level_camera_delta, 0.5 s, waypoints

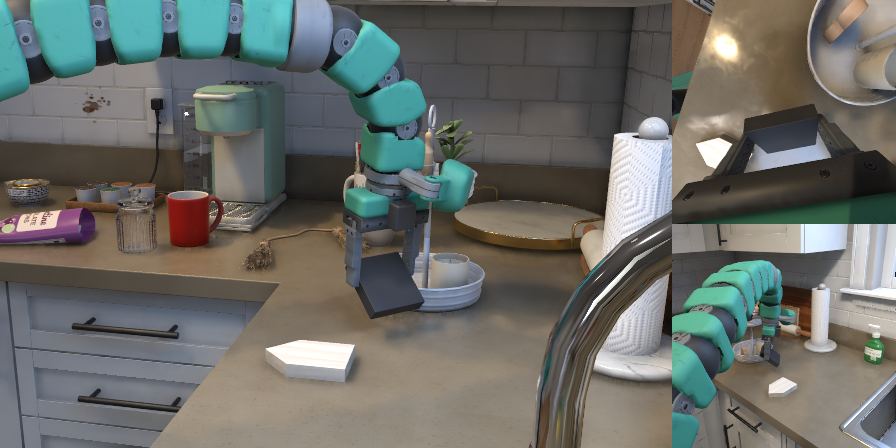R 67 338 1014, -5 99 10, 85 0 52, 82. Camera 424, 0 26 97, 100 -1 0

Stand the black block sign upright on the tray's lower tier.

R503483517538548513490
